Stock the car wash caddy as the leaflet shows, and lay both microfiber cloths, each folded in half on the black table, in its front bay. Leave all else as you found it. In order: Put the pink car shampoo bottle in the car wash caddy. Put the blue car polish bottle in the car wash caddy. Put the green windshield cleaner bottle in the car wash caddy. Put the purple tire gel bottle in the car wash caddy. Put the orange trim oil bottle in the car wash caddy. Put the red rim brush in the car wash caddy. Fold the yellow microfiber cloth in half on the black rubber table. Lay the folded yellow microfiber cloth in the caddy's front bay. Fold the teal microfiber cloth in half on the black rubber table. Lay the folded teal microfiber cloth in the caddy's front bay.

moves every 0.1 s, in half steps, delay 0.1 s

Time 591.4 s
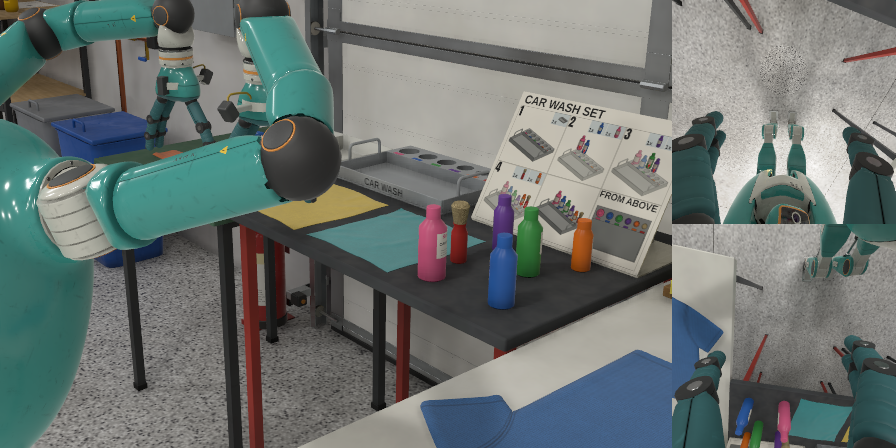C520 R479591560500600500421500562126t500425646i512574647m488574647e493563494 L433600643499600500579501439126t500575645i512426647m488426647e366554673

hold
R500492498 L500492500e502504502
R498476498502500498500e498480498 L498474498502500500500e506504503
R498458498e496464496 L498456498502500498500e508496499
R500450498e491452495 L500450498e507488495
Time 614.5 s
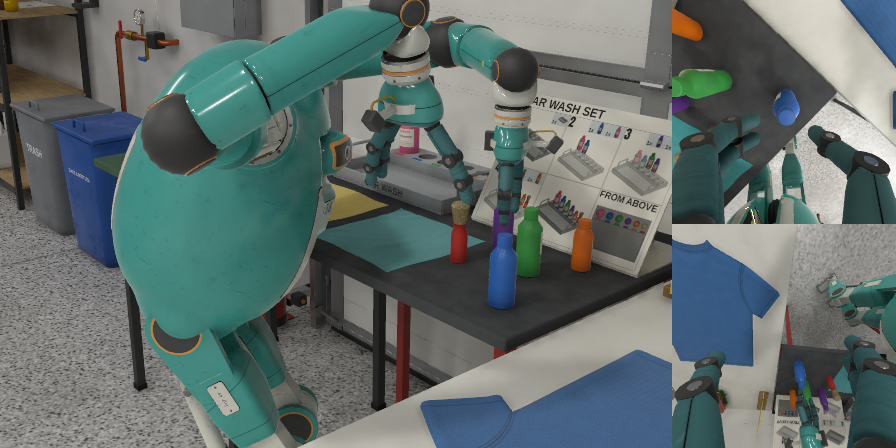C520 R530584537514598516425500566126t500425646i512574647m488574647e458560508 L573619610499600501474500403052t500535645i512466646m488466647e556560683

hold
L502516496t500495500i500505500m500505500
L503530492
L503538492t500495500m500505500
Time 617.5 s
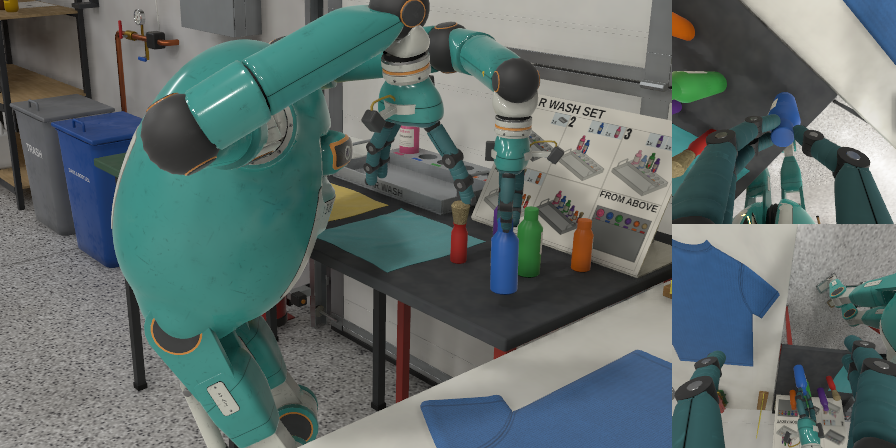C520 R530584537514598516425500566126t500425646i512574647m488574647e458560508 L574623609499600500474500403014t500517645i512488646m488483646e556562682

L500476500i500517492m500521491
L500450500
L500426500
L498410502
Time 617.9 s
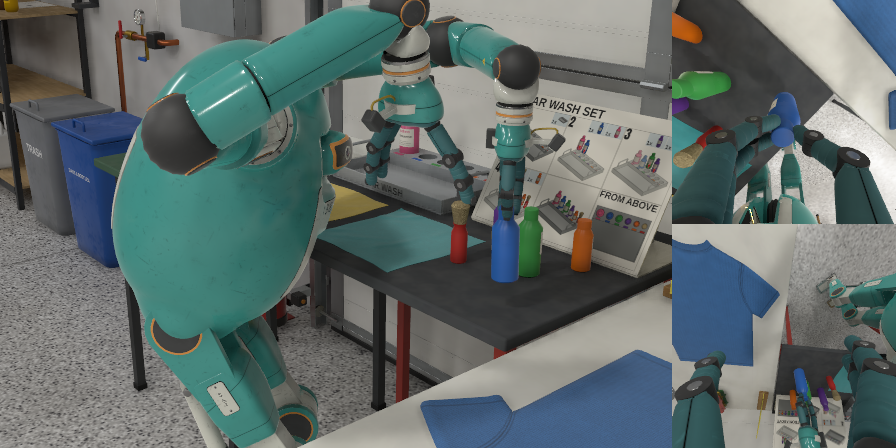C520 R530584537514598516425500566126t500425646i512574647m488574647e458560508 L574614609500600500474500403014t500517645i512488646m488483646e555557681

L497402512
L497404527
L497422547500494500500
L495444561500486500500e501462556
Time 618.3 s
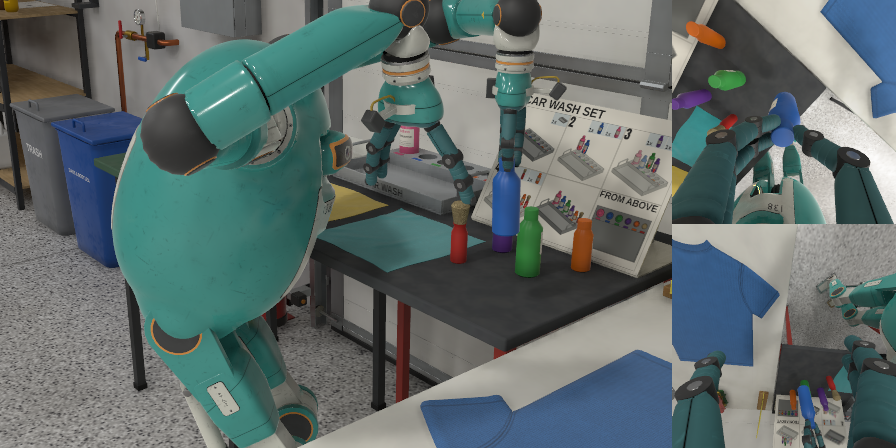C520 R530584537514598516425500566126t500425646i512574647m488574647e458560508 L573594615500600500476500403014t500517645i512488646m488483646e553547686

L494470571502476500500e502470566
L495486575502468502500
L494500585500464502500
L493508595500464502500
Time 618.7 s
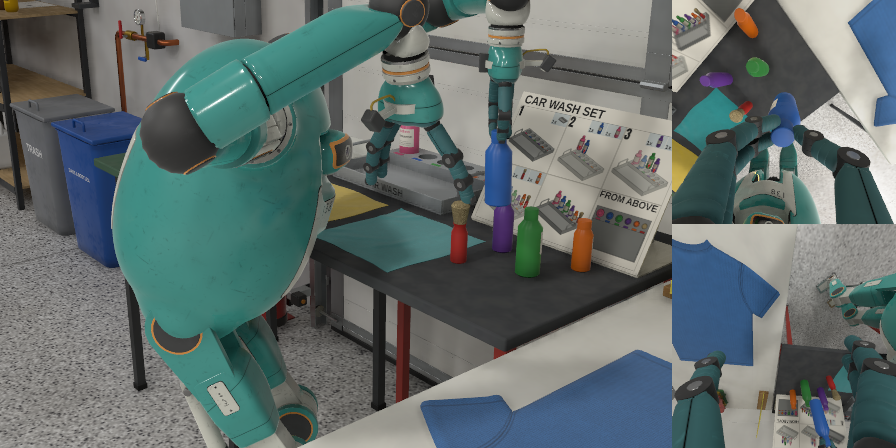C520 R530584537514598516425500566126t500425646i512574647m488574647e458559508 L572590631500600500498500400014t500517645i512488646m488483646e554543703

L492512604500466502500
L490512608500466502500
L491512610500466502500
L491512610502466502500
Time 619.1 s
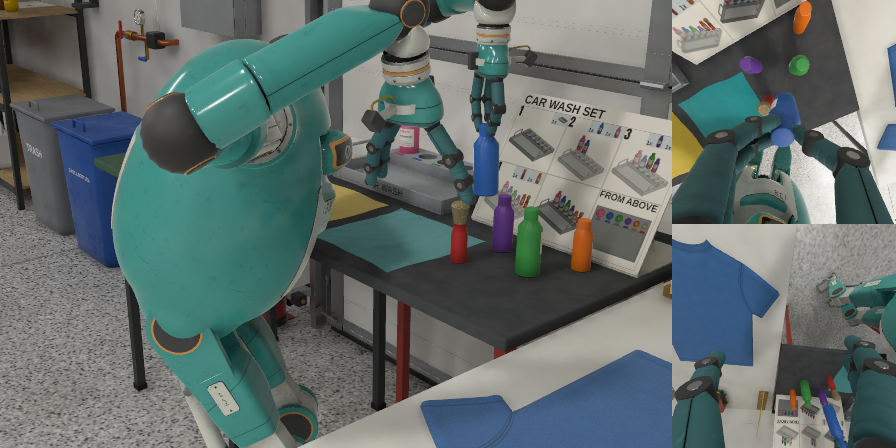C520 R530584537514598516425500566126t500425646i512574647m488574647e458559508 L570593655499600500524500403014t500517645i512488646m488483646e551544727

L492512608502466502500e461500597
L492512608502466502500
L490512608500466502500
L491512610500464500500
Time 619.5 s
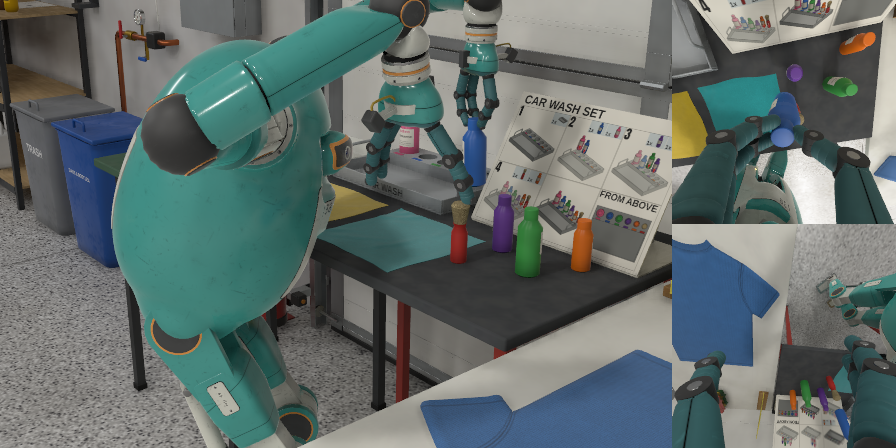C520 R530584537514598516425500566126t500425646i512574647m488574647e458560508 L568596679498600500549501413014t500517645i512488646m488483646e541546748

L492512608500464500500
L492510606502466502500t500477489m500522490
L492510604502466502500
L494512601500464502500e428506559
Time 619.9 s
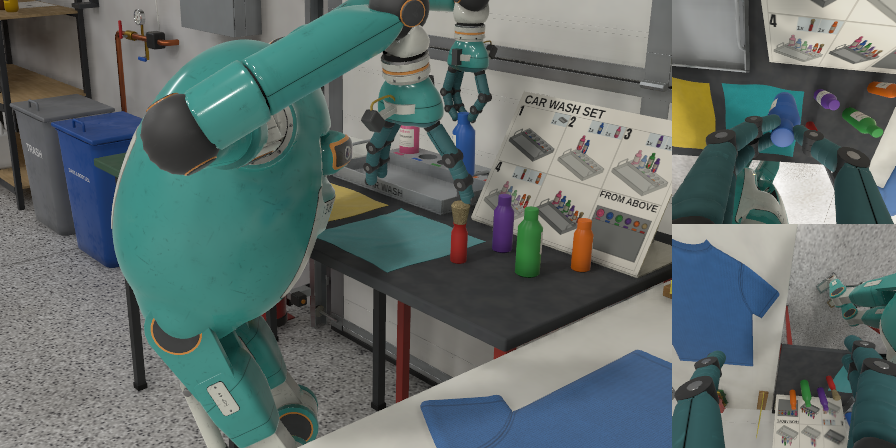C520 R530584537514598516425500566126t500425646i512574647m488574647e458560508 L566599702498600500570501429014t500517645i512488646m488483646e527549765

L494512601500464502500e427504551
L494512601500464500500e429508545
L492514606502466500500e428510541
L494512607502468500500
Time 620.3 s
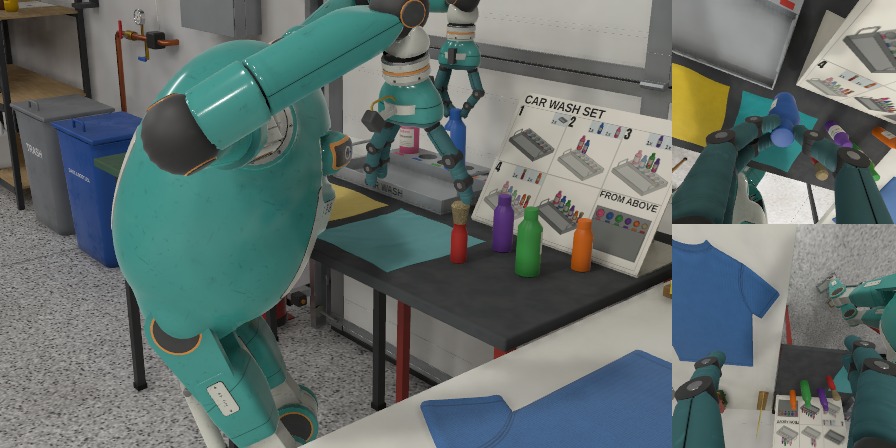C520 R530584537514598516425500566126t500425646i512574647m488574647e458560508 L565602725498600499587501450014t500517645i512488646m488483646e510550775

L495514609500470502500
L495514609500470502500
L495514609502468500500
L494514607502468500500
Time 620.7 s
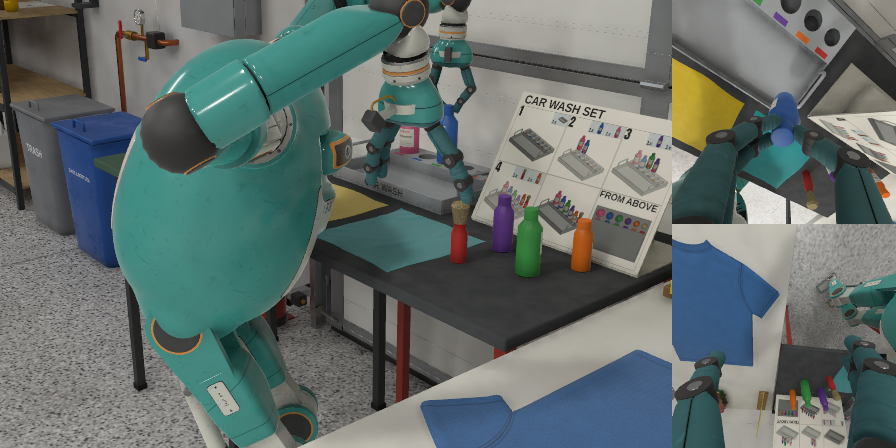C520 R530584537514598516425500566126t500425646i512574647m488574647e458559508 L564605749497600498596502472014t500517645i512488646m488483646e497552780

L496514607500468500500
L497514609500466500500
L497516609500466500500
L495516609500466500500
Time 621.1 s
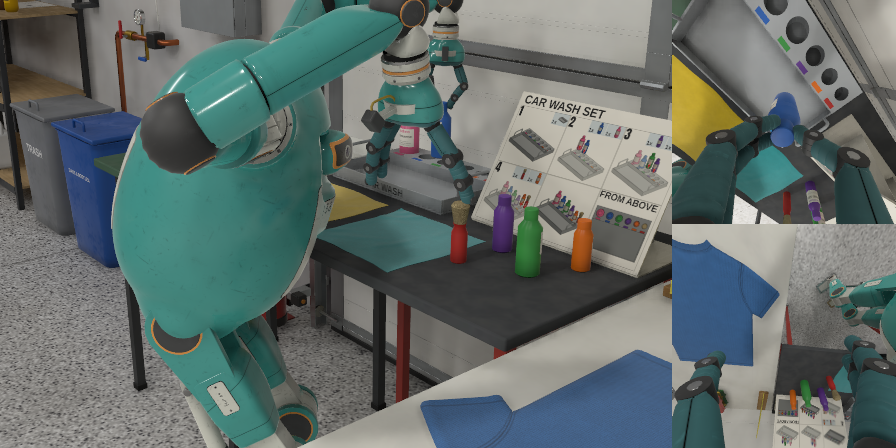C520 R530584537514598516425500566126t500425646i512574647m488574647e458559508 L563609773498600497600502498014t500517645i512488646m488483646e490552782

L494514607502466500500
L494514607502466500500
L497514609500466500500
L496514607500466500500
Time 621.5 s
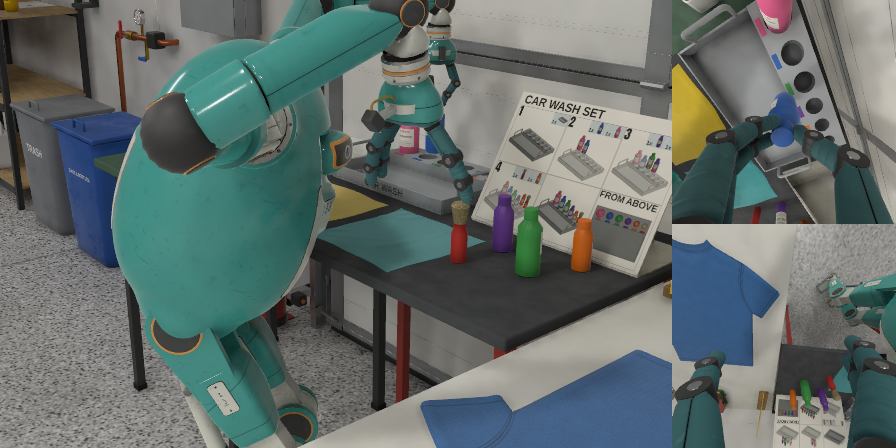C520 R530584537514598516425500566126t500425646i512574647m488574647e458559508 L562612797498600496597503524014t500517645i512488646m488483646e490553782

L497514593502468500500
L498512573502472500500
L499518546500484500500
L499522524
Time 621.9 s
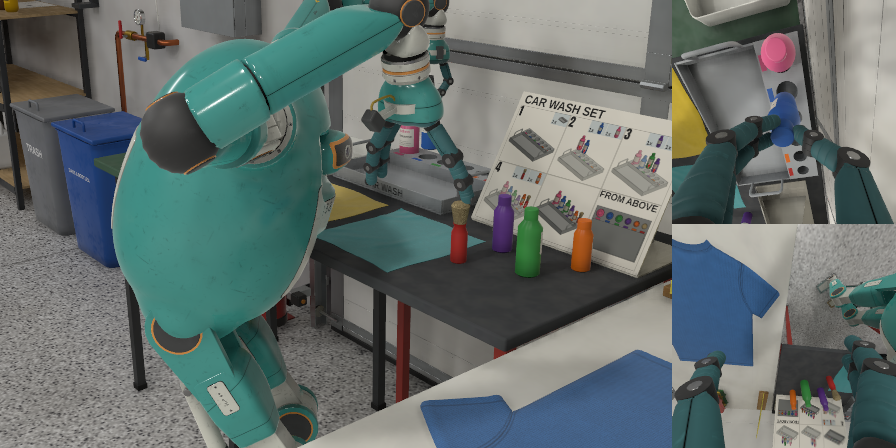C520 R530584537514598516425500566126t500425646i512574647m488574647e458559508 L561616813499600495591503542014t500517645i512488646m488483646e495555782

L501516508502500500500
L500504502
hold
hold
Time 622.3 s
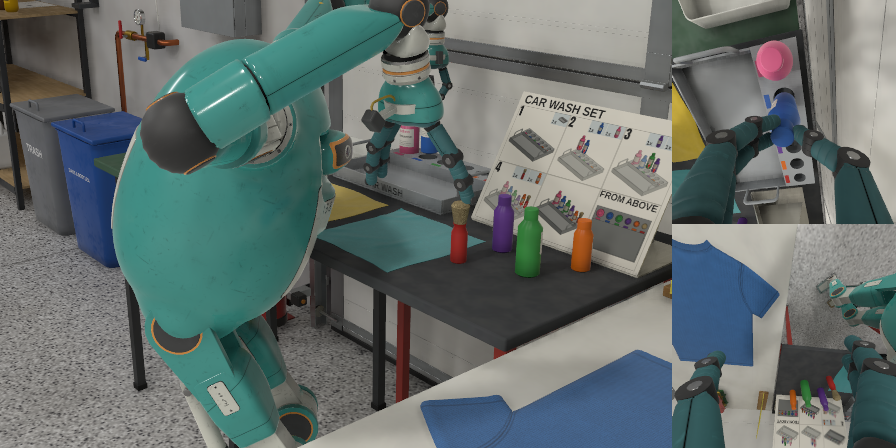C520 R530584537514598516425500566126t500425646i512574647m488574647e458559508 L561618814499600496591503542014t500517645i512488646m488483646e496556782

Li500516493m500523489
hold
L498502502
L497510506498500498500
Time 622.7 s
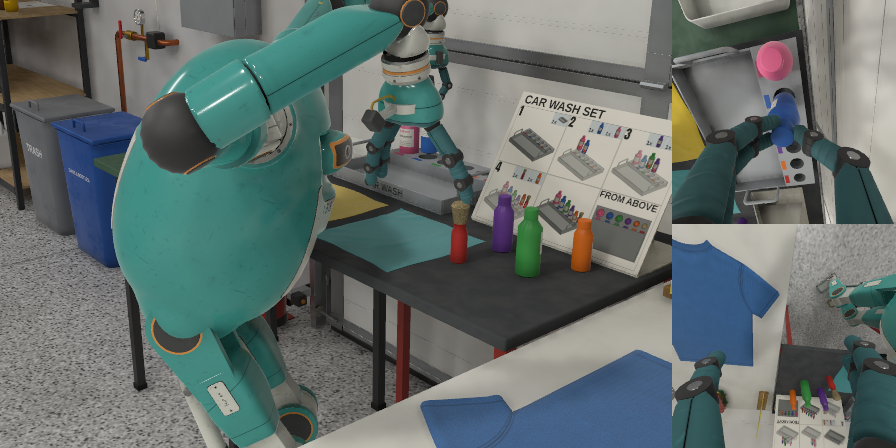C520 R530584537514598516425500566126t500425646i512574647m488574647e458559508 L561618815499600496591502542014t500517645i512488646m488483646e496556782

L495518509
L496524504
L498526500498500500500
L500526500
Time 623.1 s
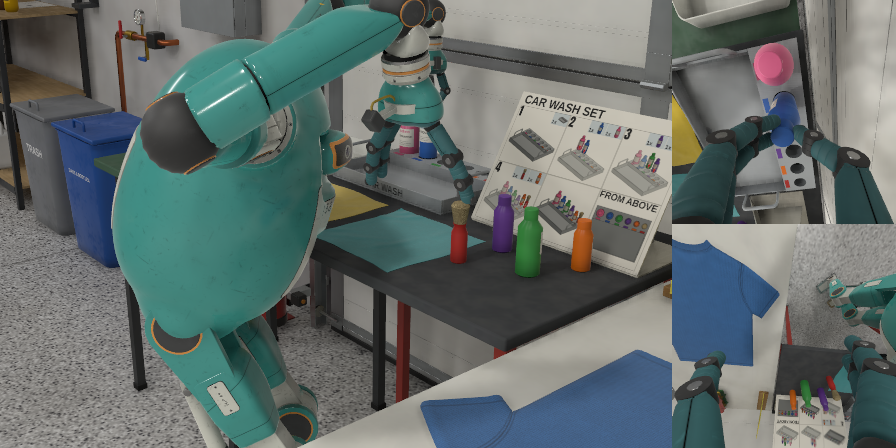C520 R530584537514598516425500566126t500425646i512574647m488574647e458559508 L561623816500600495591503542014t500517645i512488646m488483646e496557782

L500526500
L500524500
L500518500
hold
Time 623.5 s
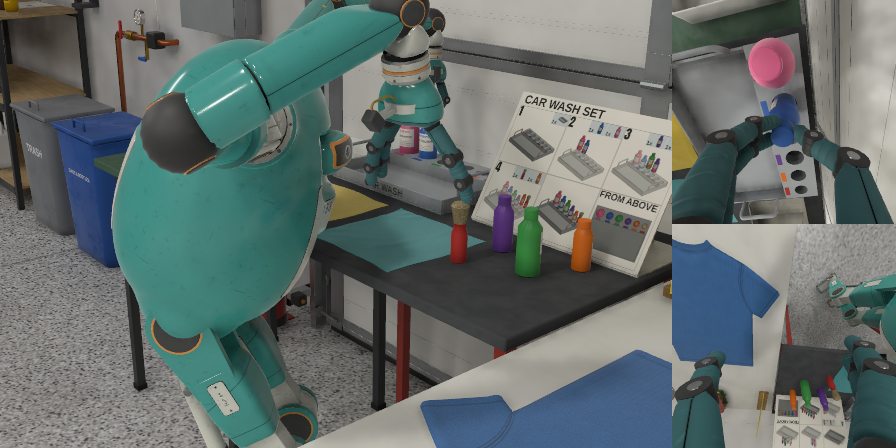C520 R530584537514598516425500566126t500425646i512574647m488574647e458559508 L561628816500600494591503542014t500517645i512488646m488483646e497558782

hold
hold
Lt500488496i500508497m500512496
Lt500500501i500501500m500501500
L500496498t500501500i500499500m500499500
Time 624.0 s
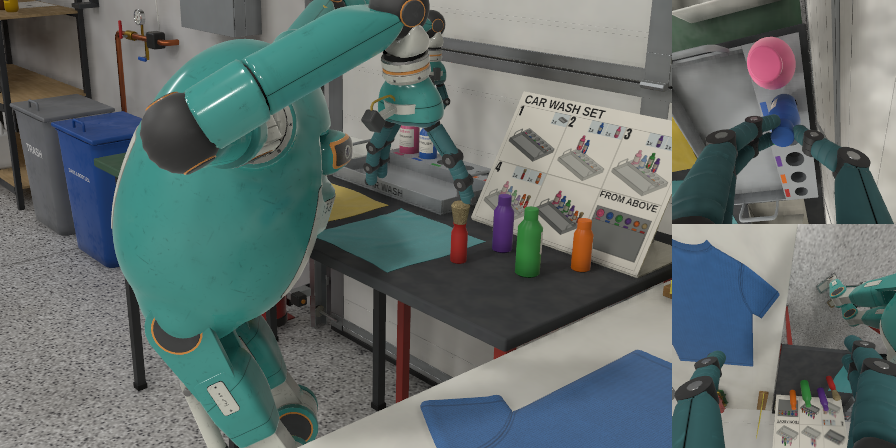C520 R530584537514598516425500566126t500425646i512574647m488574647e458559508 L561629816500600494591503542016t500518645i512488646m488483647e497558782

L500492498t500502500i500497500m500497500
L500474500t500503499i500496500m500496500
L501456494t500508500i500488500m500492500
L504450467500498500500t500516500i500481500m500485500
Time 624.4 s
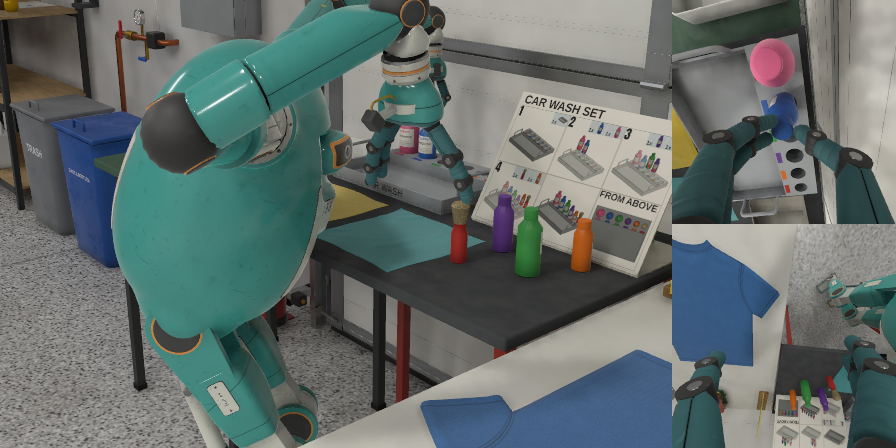C520 R530584537514598516425500566126t500425646i512574647m488574647e458559508 L561623815500600494591502542025t500522645i512483646m488478647e496557782

L509456439500496500500t500512500m500488500
L514474414502496500500t500508500
L518492399500494500500
L518502393500494500500
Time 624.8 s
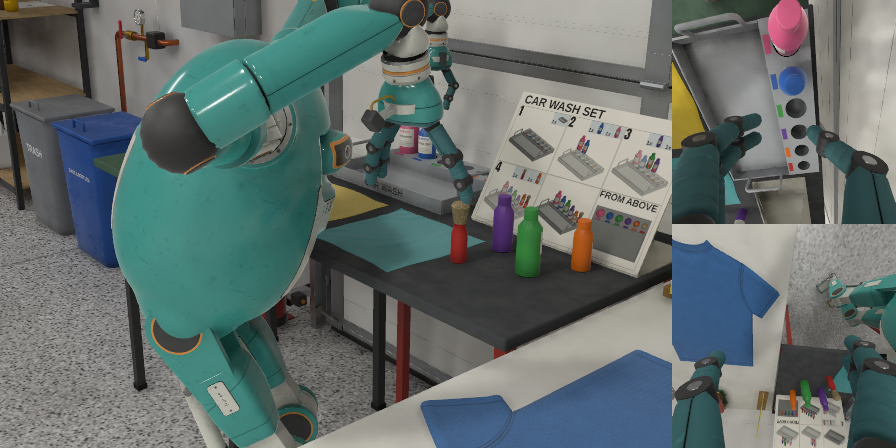C520 R530584537514598516425500566126t500425646i512574647m488574647e458559508 L564617798500600495589502545051t500535646i512467646m488467647e491554782

L518502393500494500500
L518500395500494500500
L518500393498494500500
L518502395498494500500
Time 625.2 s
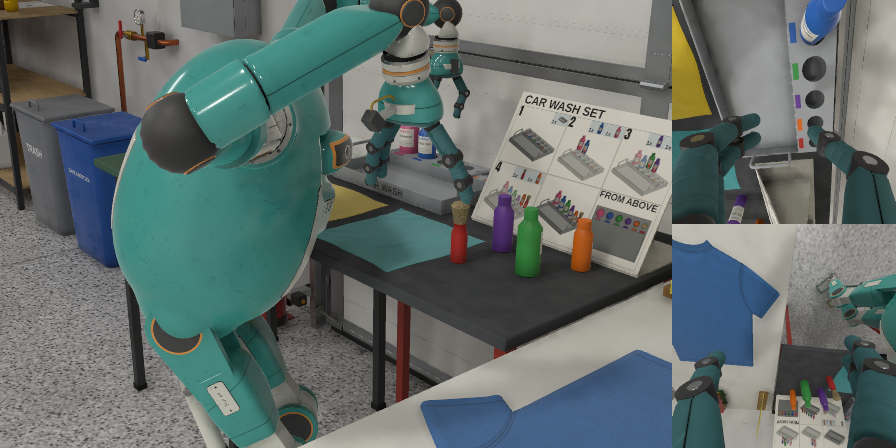C520 R530584537514598516425500566126t500425646i512574647m488574647e458559508 L567617774500600496587501549051t500535646i512466646m488466647e492554782

L520502393500494500500
L518500393500494500500
L518500393500494500500e547504488
L518502395498494500500e554502484
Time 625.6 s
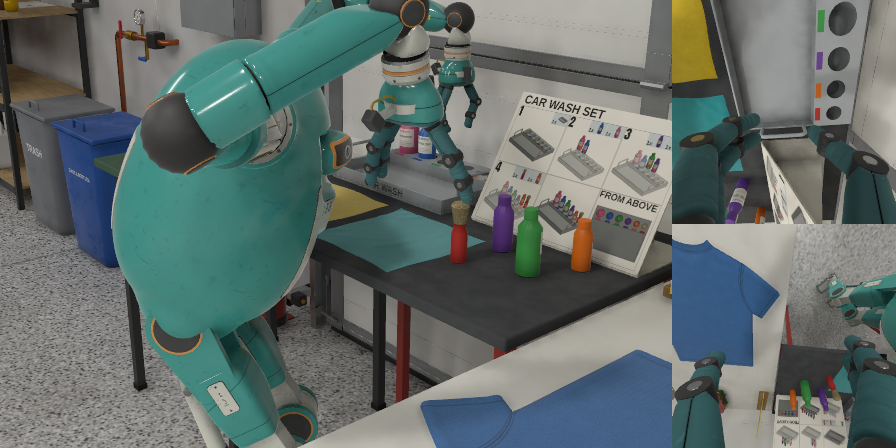C520 R530584537514598516425500566126t500425646i512574647m488574647e458559508 L571618751501600497585501553051t500535646i512466646m488466647e501555780

L520500395500494500500
L518502395500494500500
L520500393500494500500
L518500393500494502500
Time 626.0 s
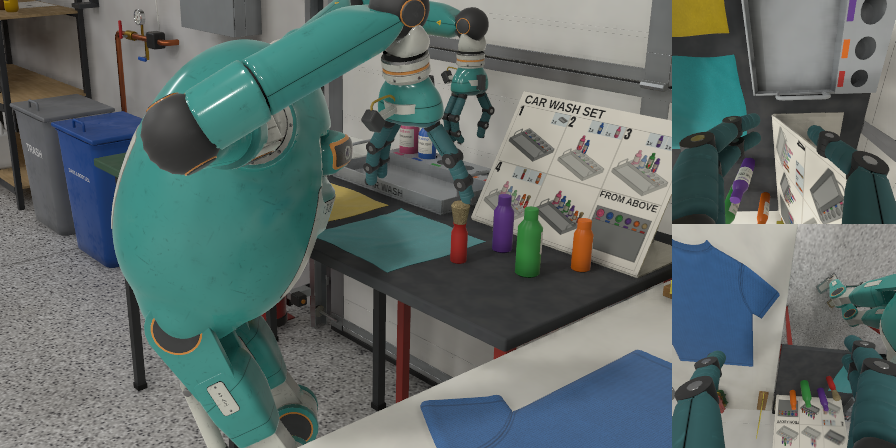C520 R530584537514598516425500566126t500425646i512574647m488574647e458560508 L575618728501600498582501557051t500535646i512466646m488466647e515557775

L520500395500494500500
L520502397500492500500
L520502395500492500500e572502443
L520500395500494500500e569496436
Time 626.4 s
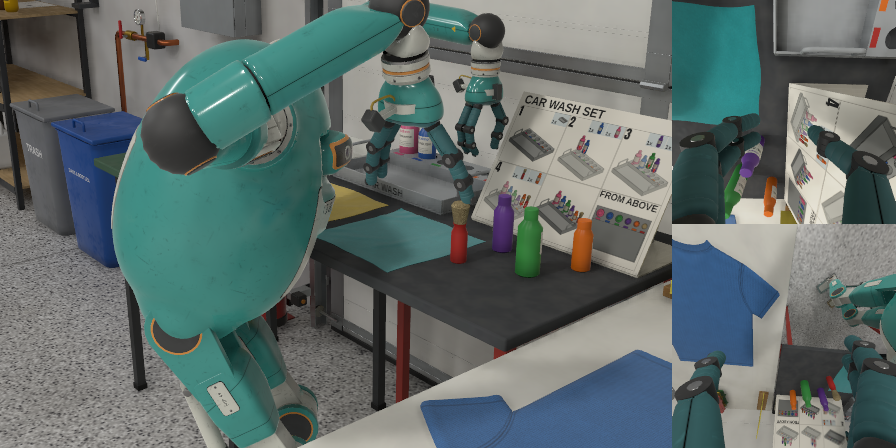C520 R530584537514598516425500566126t500425646i512574647m488574647e458559508 L579618705500600499579500562051t500535646i512466646m488466647e532558764

L520500395500494500500
L520502395500494500500
L522500395500494500500
L520500395500494500500
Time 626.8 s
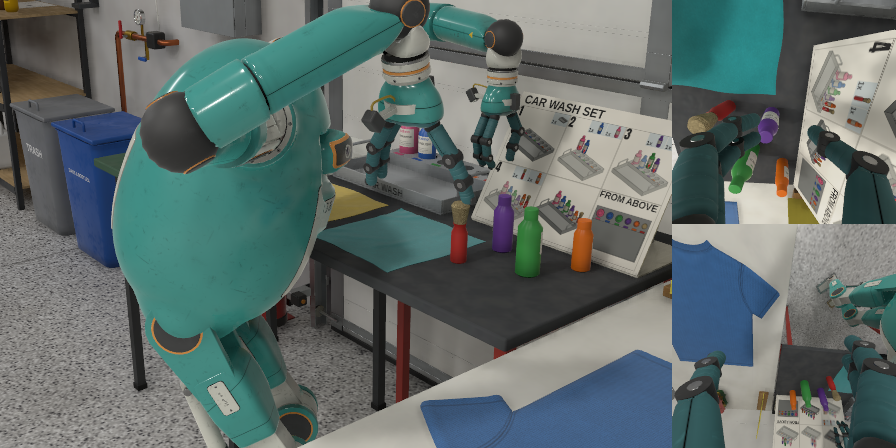C520 R530584537514598516425500566126t500425646i512574647m488574647e458559508 L584618682500600500576500565051t500535646i512466646m488466647e546559747

L520500395500494500500
L520500395500494500500
L520502395500494498500
L519502403500494498500
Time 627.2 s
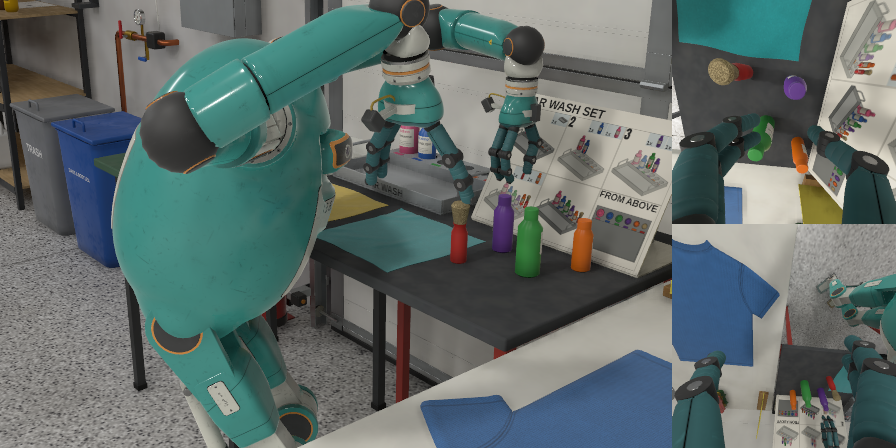C520 R530584537514598516425500566126t500425646i512574647m488574647e458559508 L588618659500600500573500569051t500535646i512466646m488466647e556560726

L518500413
L512500434500498500500
L507502457500498500500
L504502481498498498500
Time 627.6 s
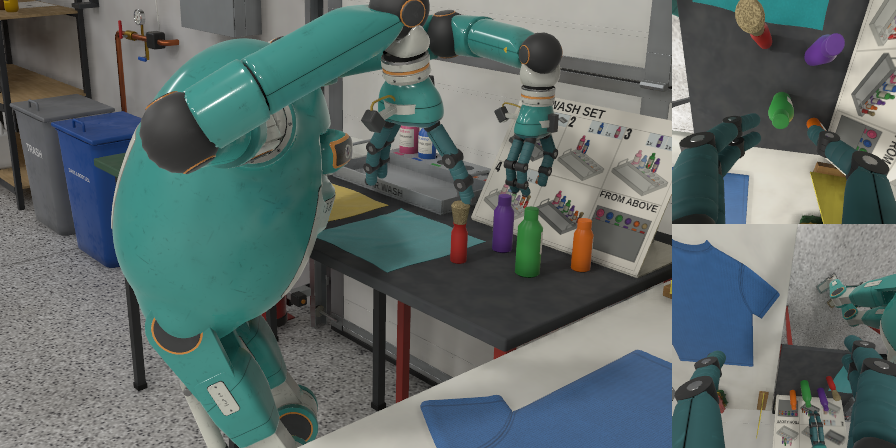C520 R530584537514598516425500566126t500425646i512574647m488574647e458559508 L591619644499600501571500570051t500535646i512466646m488466647e559561710

L502500496
hold
L500500500500500500500
hold
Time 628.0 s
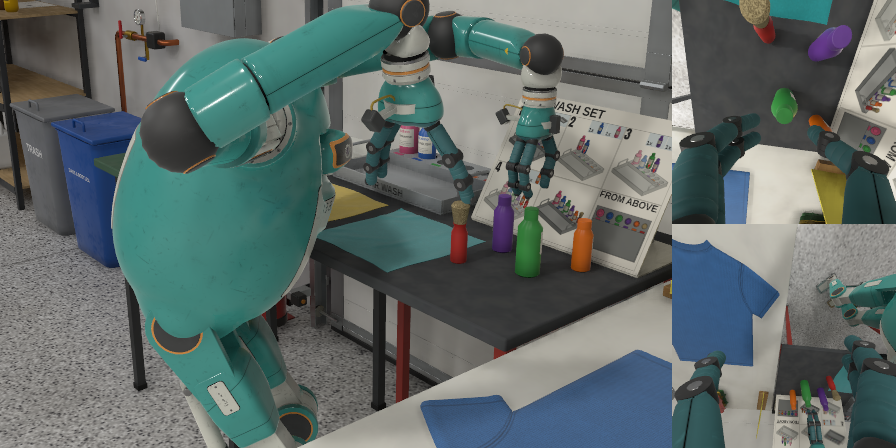C520 R530584537514598516425500566126t500425646i512574647m488574647e458559508 L591619643500600500571500571051t500535646i512466646m488466647e559561710

L500502500t500496500i500504500m500505500
L500516504t500495500i500505500
L499530508t500495500m500506500
L499538506t500495500i500505500m500506500
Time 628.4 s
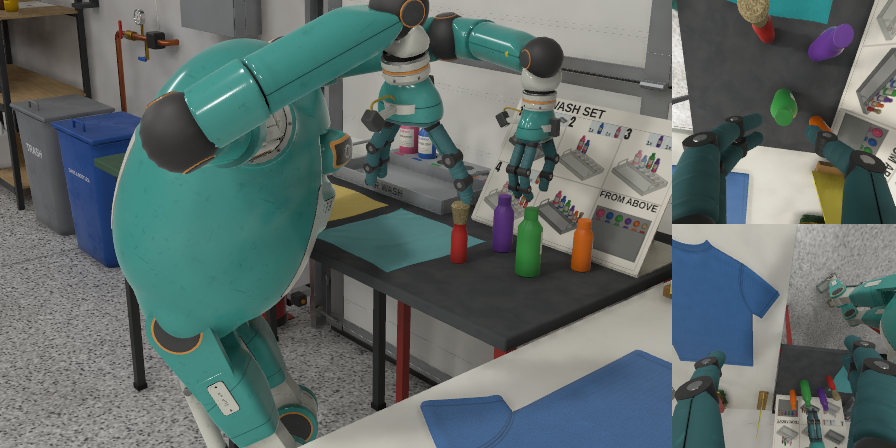C520 R530584537514598516425500566126t500425646i512574647m488574647e458559508 L591622644500600500571500571043t500531646i512470646m488471647e559562711

L498540502t500495500i500505500m500506500
L500536500t500495500m500506500
L500528500t500495500i500504500m500506500
L500516500t500495500i500504500m500506500
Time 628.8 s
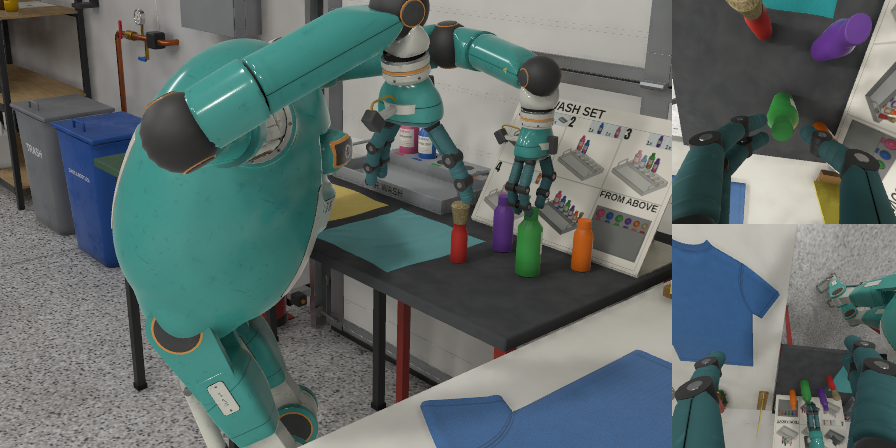C520 R530584537514598516425500566126t500425646i512574647m488574647e458559508 L591630644500600500571500571032t500525646i512475646m488478647e559566712

Lt500495500i500504500m500506500
Lt500495500i500504500m500506500
Lt500495500i500504500m500506499
Lt500495500i500504500m500501499
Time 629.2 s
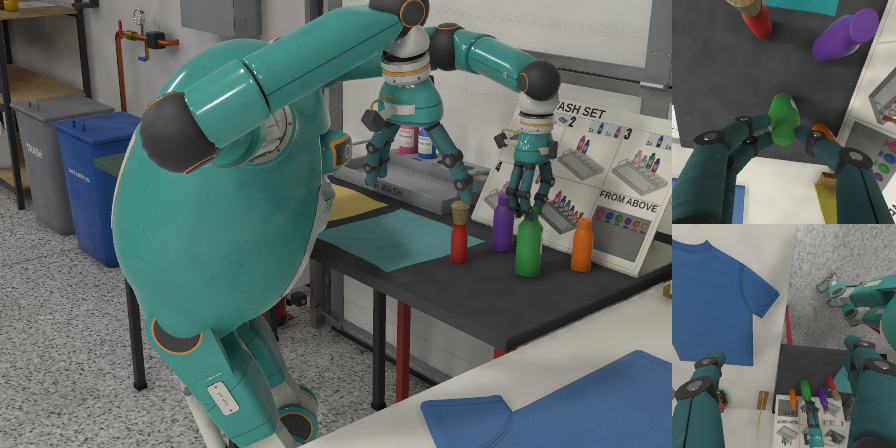C520 R530584537514598516425500566126t500425646i512574647m488574647e458559508 L591630644500600500571500571022t500520646i512479646m488483647e559567712

Lt500500499i500504500
Lt500501499i500504500
Li500504500
Li500504500m500501500
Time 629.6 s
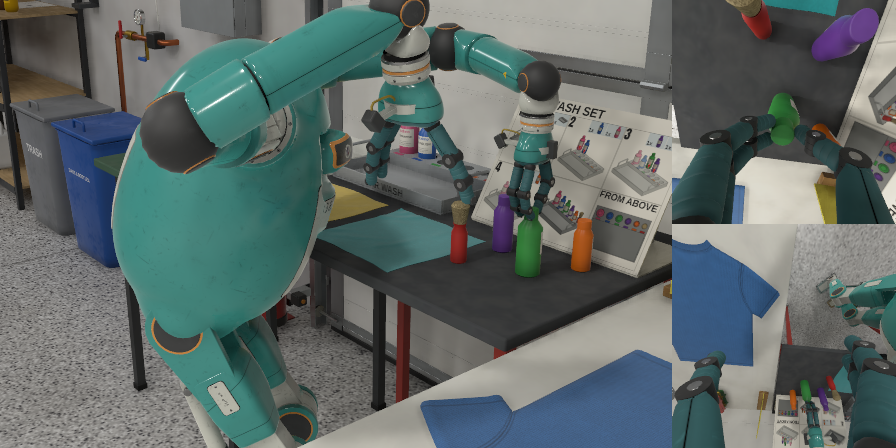C520 R530584537514598516425500566126t500425646i512574647m488574647e458559508 L591630644500600500571500571020t500521645i512484646m488482647e559567712

Li500505500
Lt500496499i500502499m500503499
Lt500488496i500508497m500509497
Lt500487496m500509497
L500498500t500486495i500510496m500510496
L500492500t500485493i500512495m500513495
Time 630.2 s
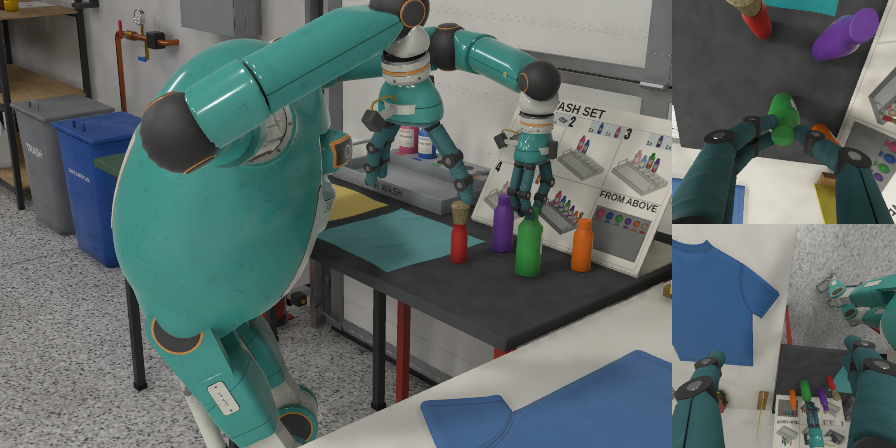C520 R530584537514598516425500566126t500425646i512574647m488574647e458559508 L591630644500600500571500571016t500518645i512486646m488483646e559567712

L500482500t500484493i500513495m500514495
L500468500t500483493i500514495m500515495
L500460500e498472498
L498472500t500482492i500515494m500516494
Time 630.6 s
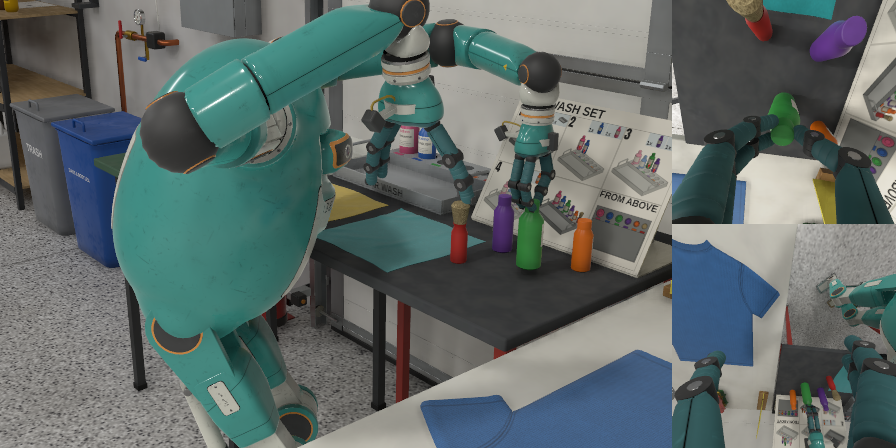C520 R530584537514598516425500566126t500425646i512574647m488574647e458559508 L591624644500600500571500571015t500518645i512486646m488484646e559563712

Lt500480491i500517493m500518493
Lt500477489i500518491m500519491
Lt500476488i500519491m500520491
L500496500
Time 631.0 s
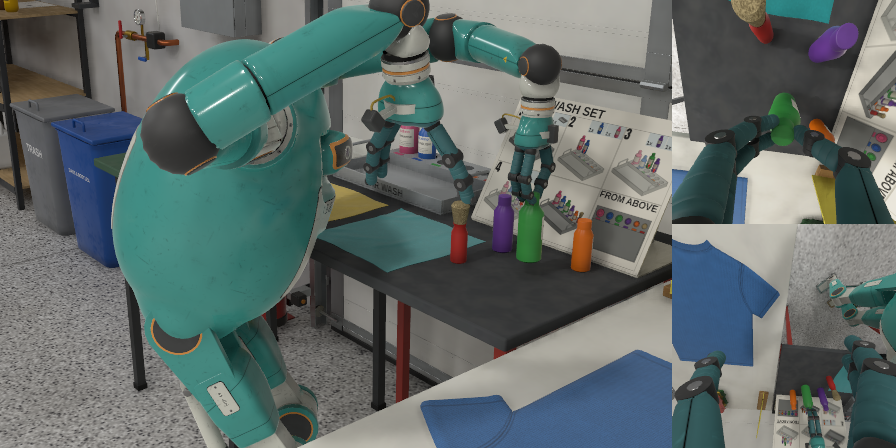C520 R530584537514598516425500566126t500425646i512574647m488574647e458560508 L591623644500600500571500571015t500518645i512487646m488484646e559562712

L500476500
L500450500
L500424500
L498408502
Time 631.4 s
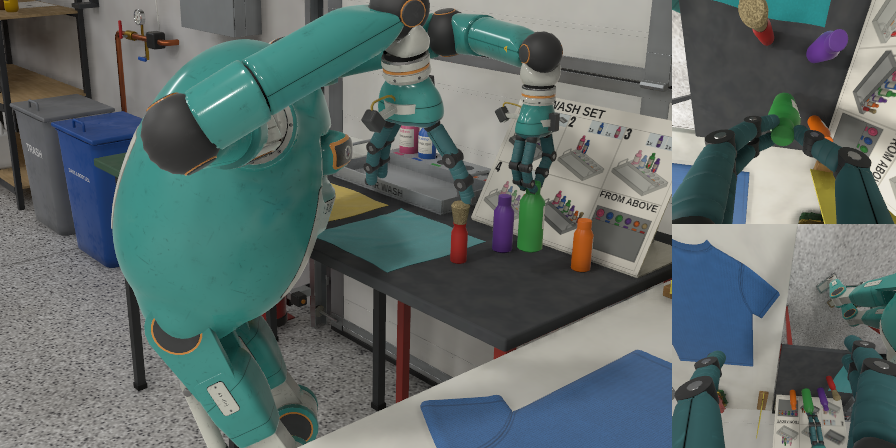C520 R530584537514598516425500566126t500425646i512574647m488574647e458560508 L591613644500600500571500571015t500517644i512487646m488484646e558557711

L497402512
L493406527500502500500
L487424546500516500500
L485446564500532500500
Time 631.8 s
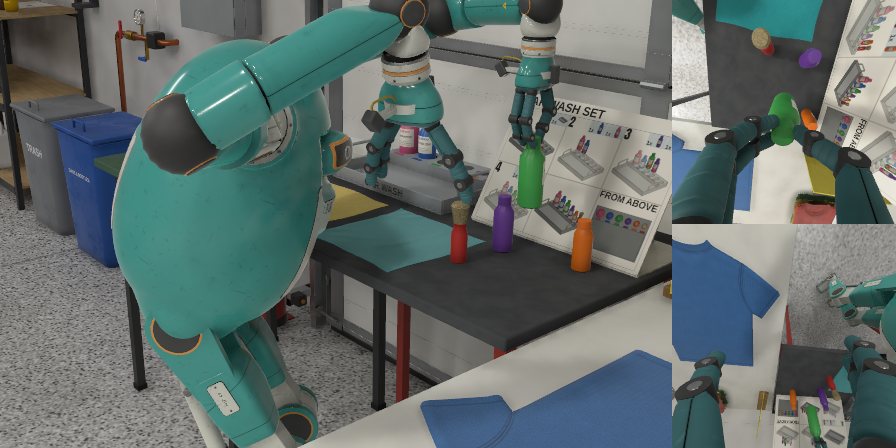C520 R530584537514598516425500566126t500425646i512574647m488574647e458560508 L590594650501600500574500567015t500517644i512487646m488484646e555548715

L483472579502548500500
L480492587502560500500
L477506595500562502500
L476510604500560502500
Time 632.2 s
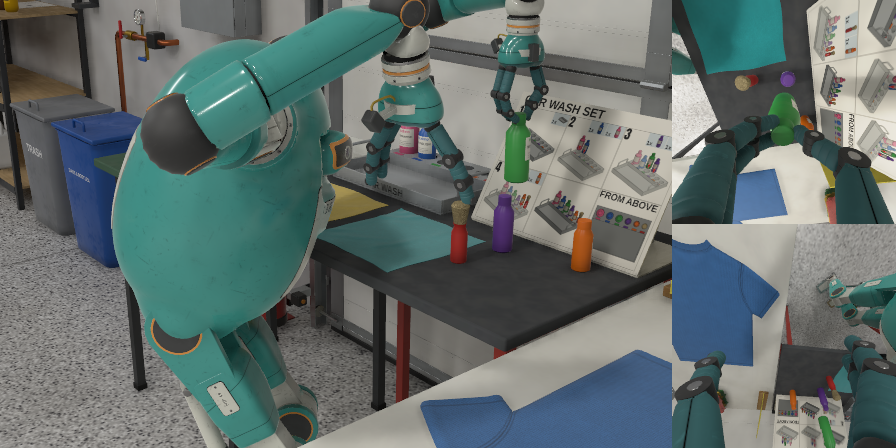C520 R530584537514598516425500566126t500425646i512574647m488574647e458560508 L585591669500600500595500532015t500517644i512487646m488484646e550549733

L474514608500558502500
L474516608500558500500
L474516606502558500500
L474514604502558502500e440506575
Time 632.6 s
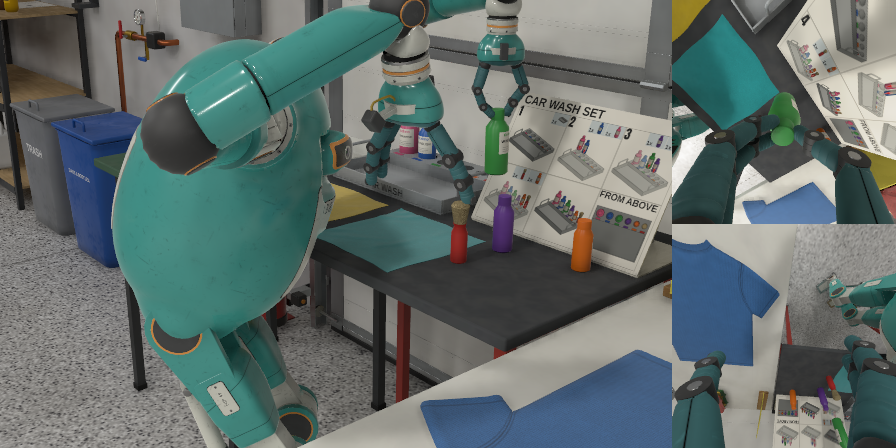C520 R530584537514598516425500566126t500425646i512574647m488574647e458560508 L580594692500600499599500488015t500517644i512487646m488484646e540553754

L476514604502558502500
L476514604500560502500
L478514601502562502500
L479514597502566500500
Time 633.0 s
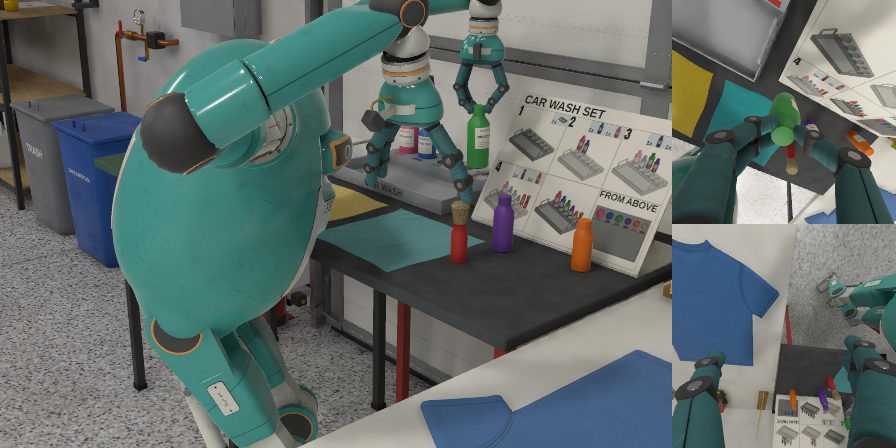C520 R530584537514598516425500566126t500425646i512574647m488574647e458559508 L575598715499600500584501446015t500517644i512487646m488484646e525555768

L483514595502568500500
L485514596502566502500
L488516600502560502500
L488518604502554500500
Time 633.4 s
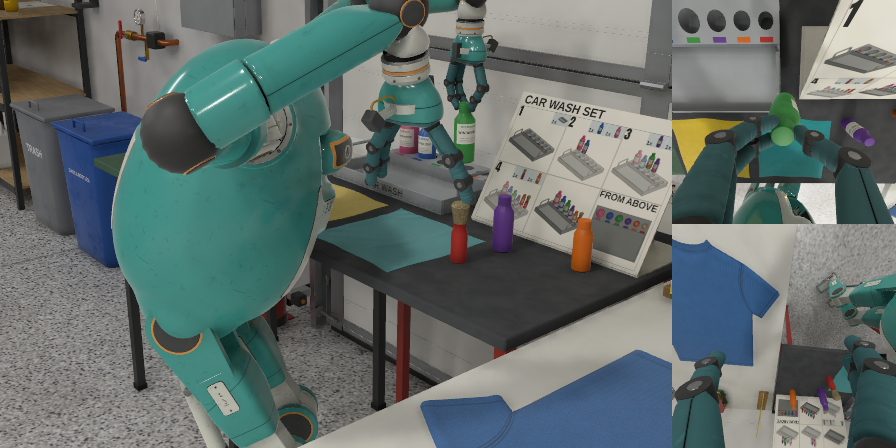C520 R530584537514598516425500566126t500425646i512574647m488574647e458559508 L571601736498600501549502413015t500517644i512487646m488484646e511556777

L490518608502550500500
L495518609500550502500
L498520607500550502500
L500522607502550500500
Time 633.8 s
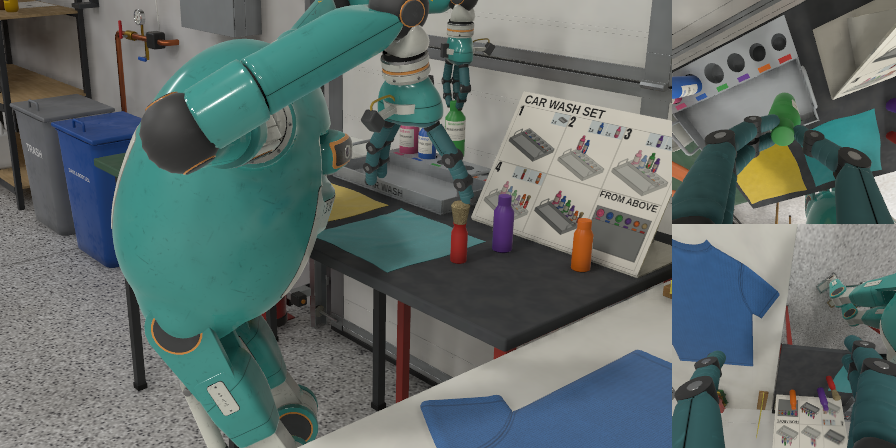C520 R530584537514598516425500566126t500425646i512574647m488574647e458559508 L570606760498600501514501401015t500517644i512487646m488484646e499555780

L503522608504552500500
L505522608502556500500
L504522606502558500500
L504522604502558500500
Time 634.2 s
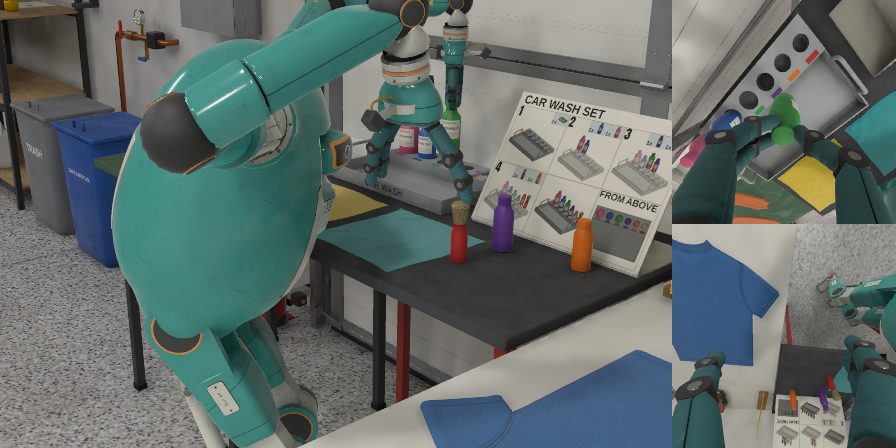C520 R530584537514598516425500566126t500425646i512574647m488574647e458559508 L571611784499600502473502404015t500517644i512487646m488484646e496555781

L505520592502554500500
L505518574502548500500
L501520546502530500500
L501522524
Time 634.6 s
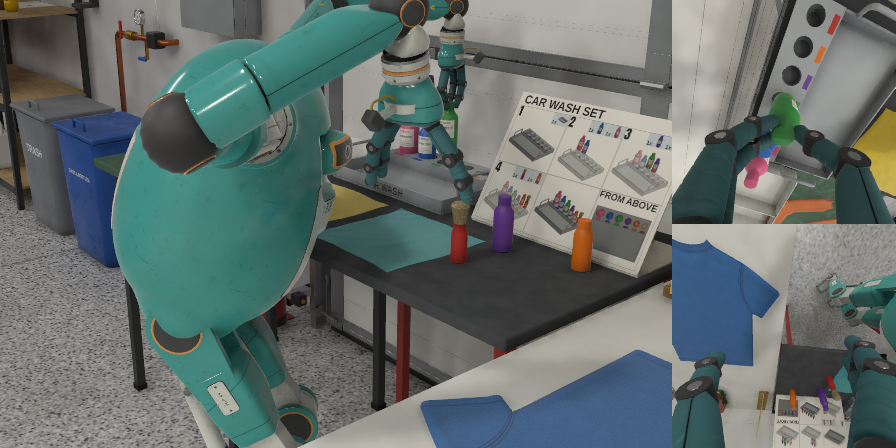C520 R530584537514598516425500566126t500425646i512574647m488574647e458559508 L571616800500600502443502418015t500517644i512487646m488484646e499557781

L501516508
L500506502502500500500
hold
hold
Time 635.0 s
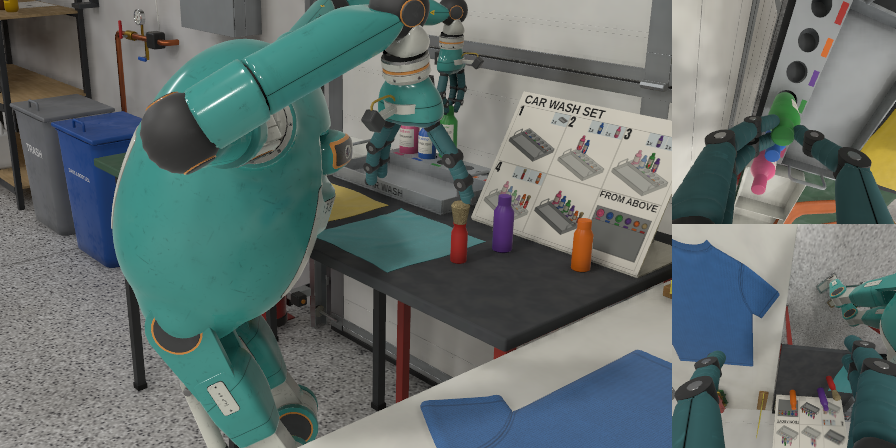C520 R530584537514598516425500566126t500425646i512574647m488574647e458559508 L572618801500600503443502418015t500517644i512487646m488484646e499558782

L499506494
L499514492502500502500
L499522494
L500524498500500502500
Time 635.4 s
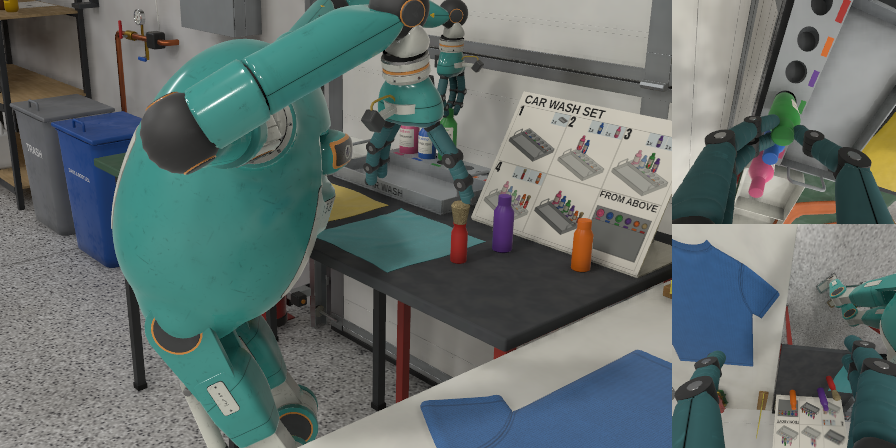C520 R530584537514598516425500566126t500425646i512574647m488574647e458559508 L571621800499600504443503418015t500517644i512487646m488484646e499558782

L500526500
L500526500
L500524500
L500520500
